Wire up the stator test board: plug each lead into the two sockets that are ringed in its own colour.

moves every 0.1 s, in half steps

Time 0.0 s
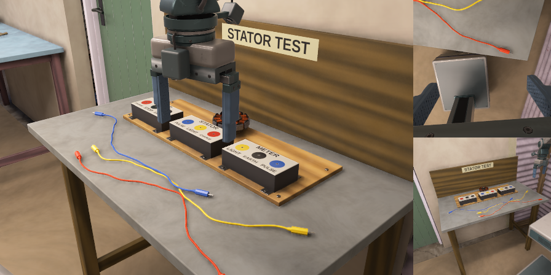C526 R493561383501600500580500440110e422460352

hold
B505500500
B518500500
B534500500
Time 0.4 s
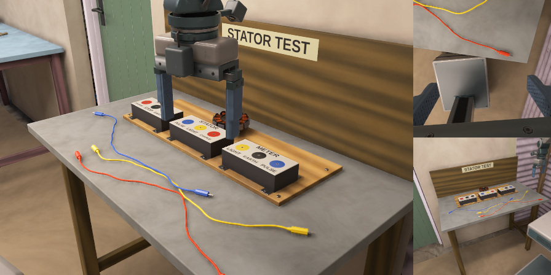C526 R495561386501600501580500440110e424460355

B543500500
B542500500
B531500501
B514500501
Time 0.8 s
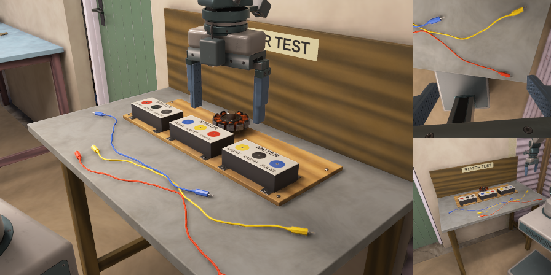C526 R505561399500600500580500440110e434460368

hold
hold
hold
hold
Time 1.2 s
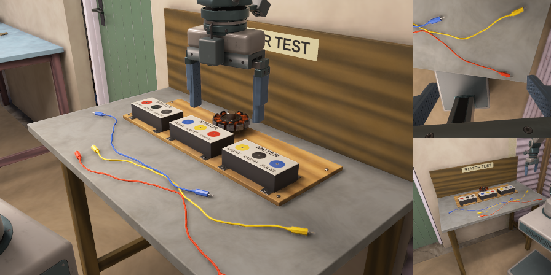C526 R505561399501600500580500440110e434460368

hold
hold
R500502502498496500500
R497506505496492499500
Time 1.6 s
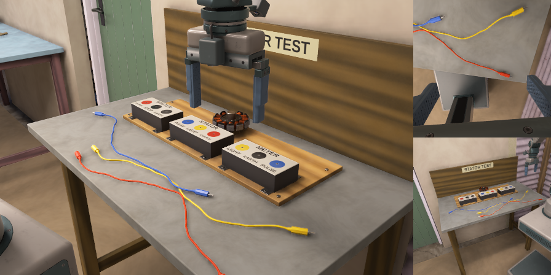C526 R505561399501600500580499441110e434460368

R493512513492486498500
R490516516488478497500
R488520522486472497500
R488522524484470496500
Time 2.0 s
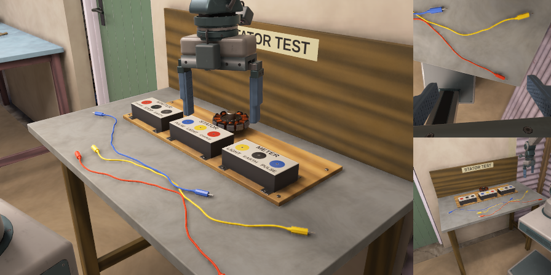C526 R503565403504600491590493456110e435461371

R488522524484468496500
R488522524484468496500
R488522524484468496500
R486524525483468496500
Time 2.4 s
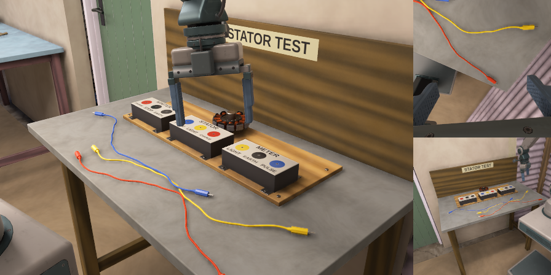C526 R500570409510598481597486480110e436462376

R486524525483468496500
R486524523484468496500
R486524523484468496500
R488522524484468496500
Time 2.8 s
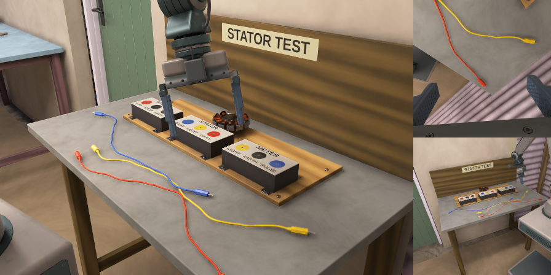C526 R497575413517595473599483502110e437464382

R487522526484468496500
R487524526484468496500
R486524523483468494500
R486524523483468494500
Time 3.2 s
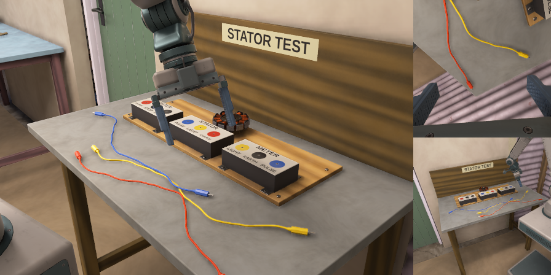C526 R494580419529590466593481530110e437467389

R486522523484468496500
R488522524484468496500
R488522524484468496500
R487524526484468496500
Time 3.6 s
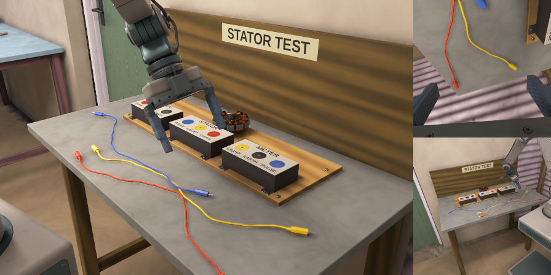C526 R492585425540585464583484554110e437469396

R488524524483468496500
R488524524483468496500
R486524523484468496500
R486524523484468496460
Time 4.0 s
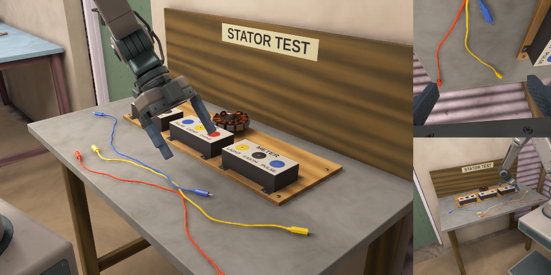C526 R489590430551579465567490573110e435473403

R488532524484468496460
R488540522484470496460
R489552518486474497483
R492560517488478497500
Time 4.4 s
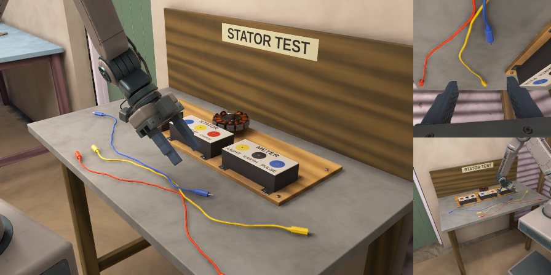C526 R487600434560573468550497586060e434479412

R493560513492482498500
R496550509494486499500
R497528503496492499500
hold
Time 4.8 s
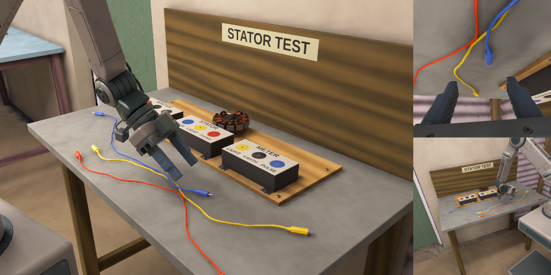C526 R486609436563571470543500590060e434487421

hold
hold
hold
R504504499500500500467
R508508500
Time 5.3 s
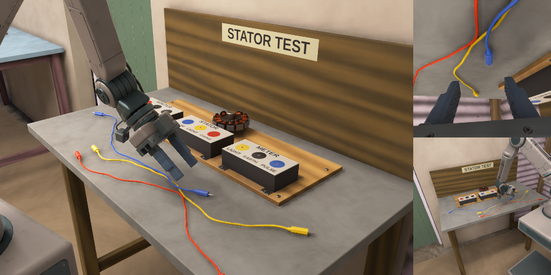C526 R486609436563571470543500590039e434487421

R516514500
R523520499
R527526498
R525530498
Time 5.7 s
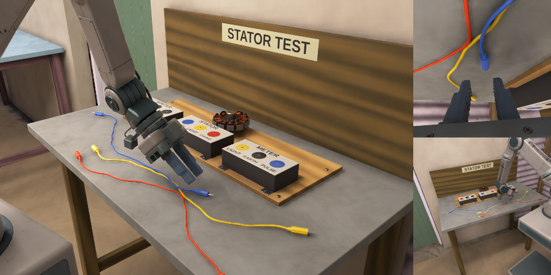C526 R491614436563571470543500590027e437490423

R521530499
R515528499
R506526499
R502522500
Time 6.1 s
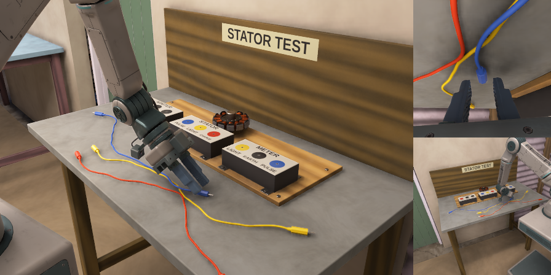C526 R494620436563571470543500590027e439496426

R500516500
R500512500
hold
hold
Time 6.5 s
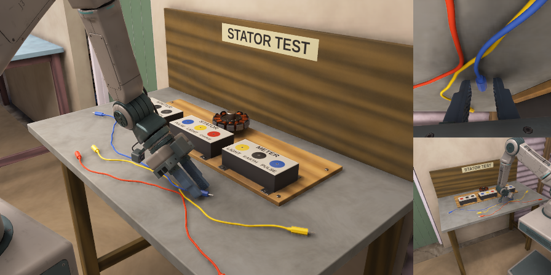C526 R494622436563571470543500590027e439498428

R500500500500500500473
hold
hold
hold
R500498498
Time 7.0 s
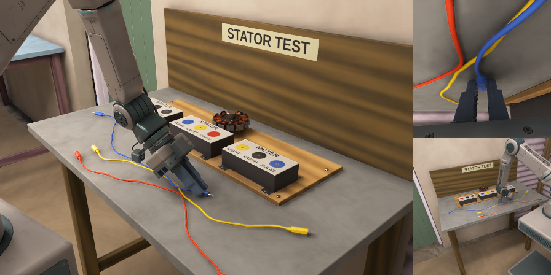C526 R494622436563571470543500590012e439498428

R500492498504502501500
R502482500508506502500
R506468501514512503500
R510456502517516504500
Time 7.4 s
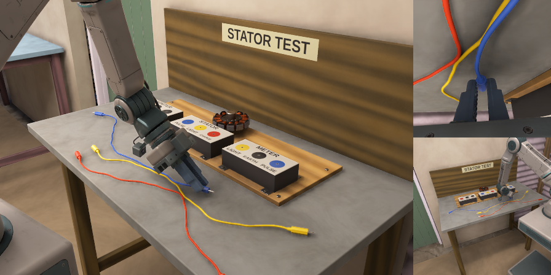C526 R494619436562573471545497589012e440494425

R516448504524520504500
R517448504528522505500
R522456503528524505500
R524464504528524505500
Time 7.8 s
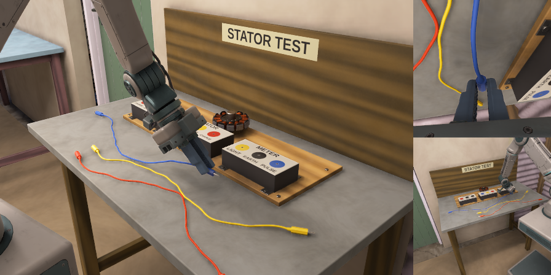C526 R498608437555580477560482578012e442484414

R525470506530524505500
R525470506530524505500
R528470505528524505500
R528472505528524505500
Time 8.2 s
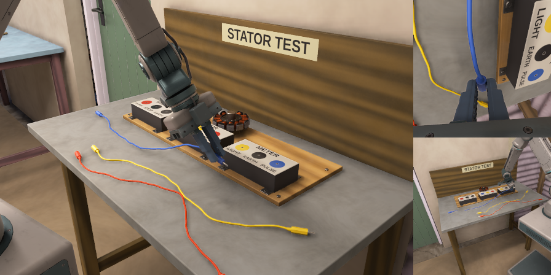C526 R503602438549586484572470563012e445479406

R525472506530524505500
R525472506530524505500
R525474506530524505500
R528480505528524505500
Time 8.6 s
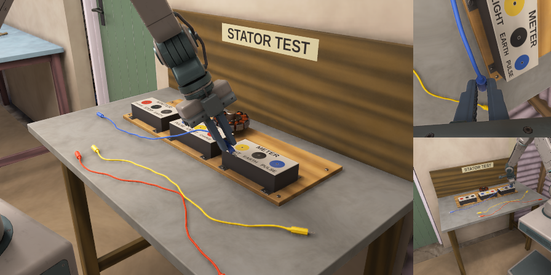C526 R509595439543590497584461538012e447475398

R528484505527524507500
R529488507529524507500
R530492505530524505500
R530496505528524505500
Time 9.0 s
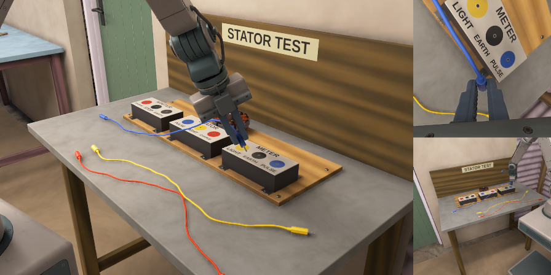C526 R515593440540591508590459514012e451474393

R529496507528524505500
R530496505530524505500
R530496505530524505500
R528496505530524505500
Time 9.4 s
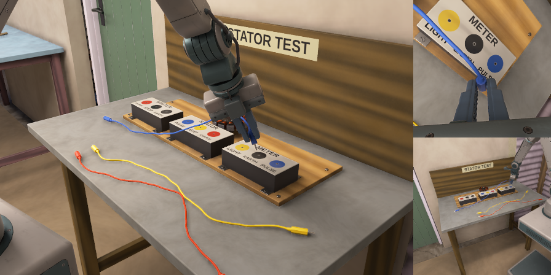C526 R521592441539590519592462492012e455475389

R529496507528524505500
R530496505528524505500
R527498507530524505500
R528500505530524505500
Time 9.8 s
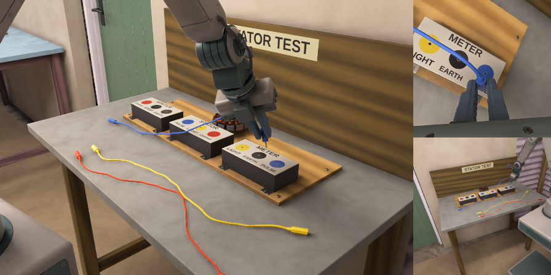C526 R528591442541586532589470466012e459476385

R524504504528524505500
R522508503528524505500
R516512504528524505500
R516514502530524505500
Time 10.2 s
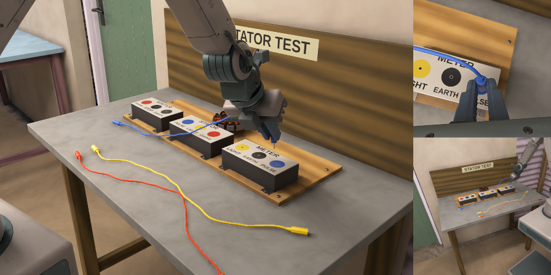C526 R533593443544579542582483445012e464478383

R512520501528524505500
R508524500526522504500
R503524503520518503500
R502522500516514502500e513516515
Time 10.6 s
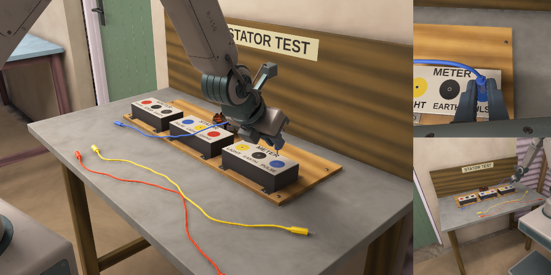C526 R535597443549572548572497431012e468482383

R502514500
R500506500
R500500500500500500500
hold
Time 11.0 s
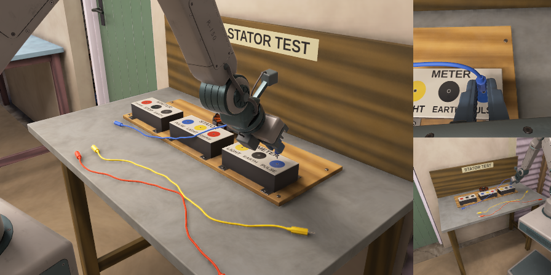C526 R535599443551571550570500429012e469483385

hold
R500504500502500500500
R500508500502500499500
R500510500503500497500
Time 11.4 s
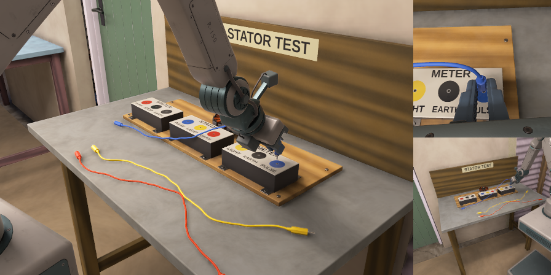C526 R535600443551570550570500429012e470484385

R500510500
R500510500502500499500
R502508500502500500500
R500508500
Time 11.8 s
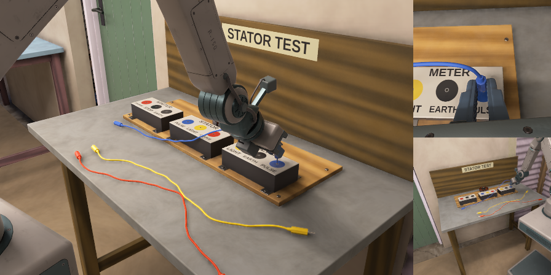C526 R535602444552569551570501429012e471486386

R500508500
R500512500
R500514500
R500520500
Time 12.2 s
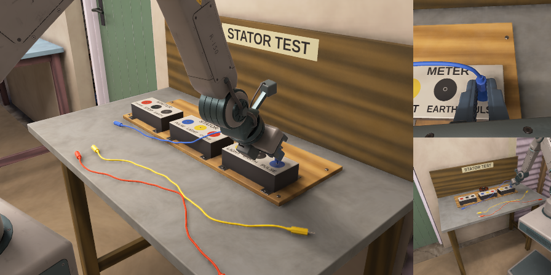C526 R535604444552569551570501429012e472487387

R500526500
R500530500
R500534500
hold
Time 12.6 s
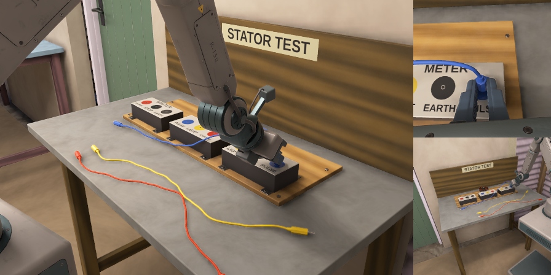C526 R535606444553567552570501429012e474489388

hold
R500518500
R498508500
R498502500
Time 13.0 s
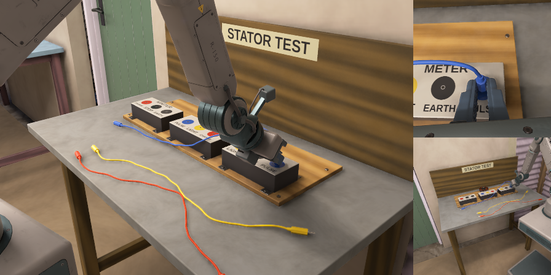C526 R535606444553567552570501429012e473489387

R498498500
hold
hold
R498498500500500500516
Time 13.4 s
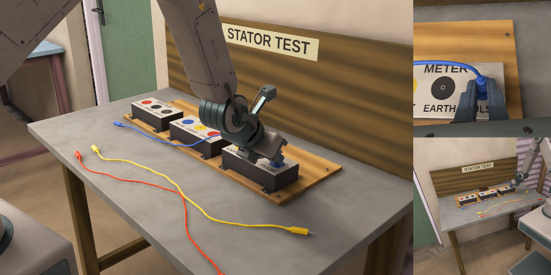C526 R535606444552568551570501429012e473488387

hold
hold
hold
R499498498
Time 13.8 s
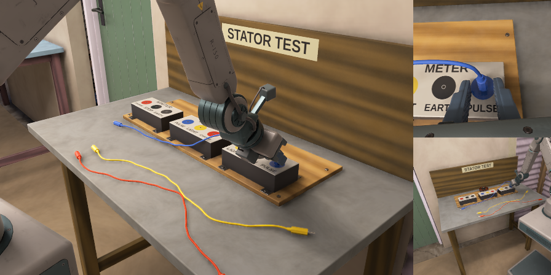C526 R535606444552568551570501429028e473488387

R495492495500500502500
R486482488500502502500
R478472482501506502500
R465462485502508507500
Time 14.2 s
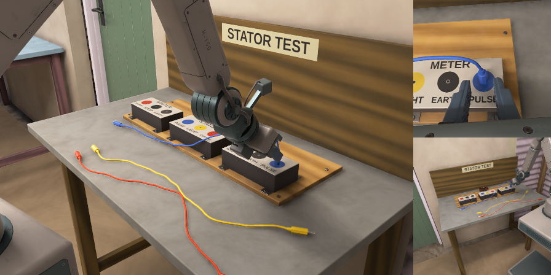C526 R531601441552569550568502427028e470484386

R450450494503512511500
R436444507505514514500
R424440523506516518500
R422444534507516522500
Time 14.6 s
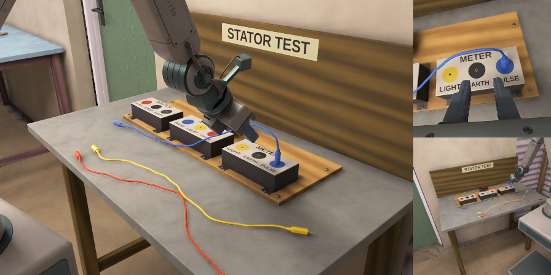C526 R517589444549573548559513420028e457473383

R420452542509516523500
R421470553508518527500
R423486563505518528500
R424500574505516530500
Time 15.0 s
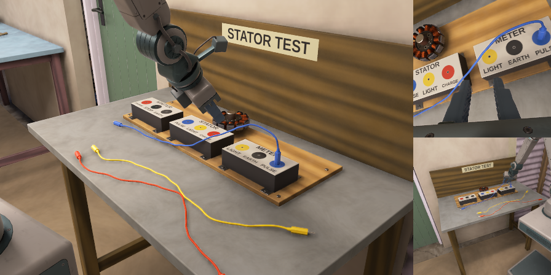C526 R502584454541578547546526415028e444468386

R425510578504516532500
R428514581504518532500
R428516583503520532500
R426516583502520533500
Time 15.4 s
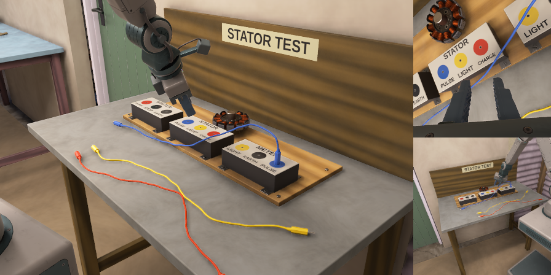C526 R484587474526586545524539411028e438470397

R427516581502520533500
R429516579501520531500
R431514580501520531500
R429514579501520531500
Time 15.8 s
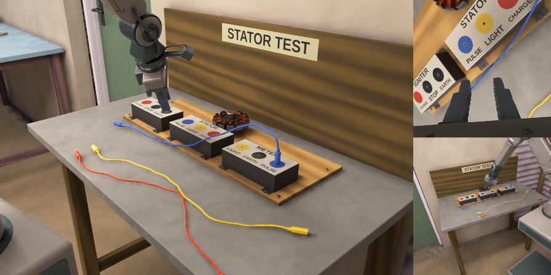C526 R469590491511590542501543410028e432476409

R432516576501522531500
R431516578499522531500
R431516578498522533500
R431514578496520532500
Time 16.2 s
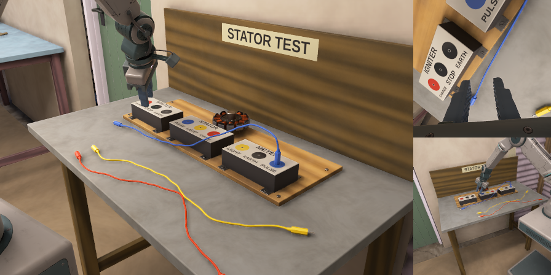C526 R454593508497591540476539411028e428484420

R432514576496520532500
R432518576496522532500
R435522571496522532500
R443530562495520530500
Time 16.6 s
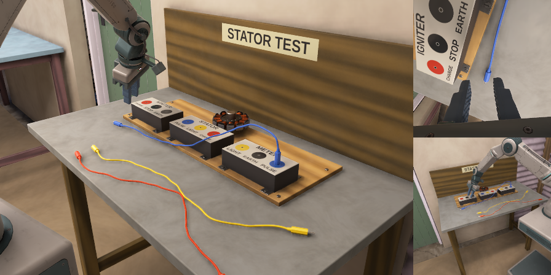C526 R441597522483590539457529414028e426495430

R452542552491520529500
R458552543489520528500
R467558535487520528500
R473554526487518526500
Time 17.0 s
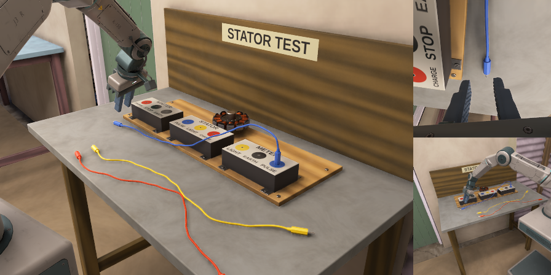C526 R432607532469589535440511420028e426510439

R479548519491514520500
R486532513495510513500
hold
R500500502500502502500
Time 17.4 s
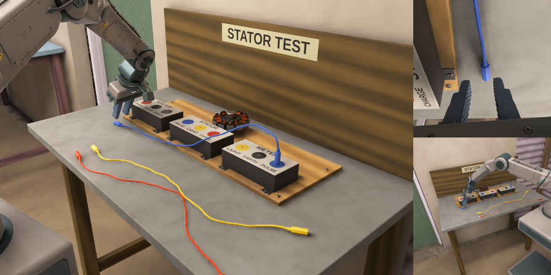C526 R429614535463587533434500425028e428519443

hold
hold
R496504499
R494508501
